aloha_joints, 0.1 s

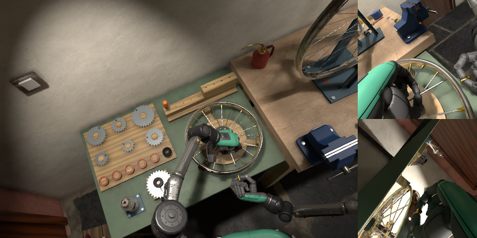R joints 58 30 -111 96 -83 -45 47, 450 78 72, 96 26 10, -26 97 -1, 0, tips 19 37 106, 19 53 108, 6 45 64, -10 42 57, -22 41 52. L joints 90 28 -110 58 -36 62 110, 540 89 106, -19 -7 -98, -10 99 -5, 0, tips 18 -38 106, 19 -51 108, 6 -44 65, -10 -43 57, -21 -41 52. Torso joints 331. Base. Camera 250 218 1181, 40 5 -91, -12 -99 -11
[1.577, 0.480, -1.928, 1.006, -0.622, 1.086, 1.917, 0.00, 0.018, -0.038, 0.106, 0.019, -0.051, 0.108, 0.006, -0.044, 0.065, -0.010, -0.043, 0.057, -0.021, -0.041, 0.052, 1.008, 0.524, -1.940, 1.684, -1.452, -0.793, 0.818, 0.00, 0.019, 0.037, 0.106, 0.019, 0.053, 0.108, 0.006, 0.045, 0.064, -0.010, 0.042, 0.057, -0.022, 0.041, 0.052, 0.331, 0.000, 0.000, 0.000]

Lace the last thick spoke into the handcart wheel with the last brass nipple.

[1.578, 0.481, -1.928, 1.007, -0.622, 1.085, 1.917, 0.00, 0.018, -0.042, 0.105, 0.020, -0.047, 0.106, 0.006, -0.044, 0.065, -0.010, -0.043, 0.057, -0.021, -0.041, 0.052, 1.009, 0.526, -1.940, 1.686, -1.448, -0.790, 0.816, 0.00, 0.020, 0.040, 0.105, 0.020, 0.050, 0.106, 0.006, 0.045, 0.064, -0.011, 0.042, 0.057, -0.021, 0.040, 0.053, 0.331, 0.000, 0.000, 0.000]
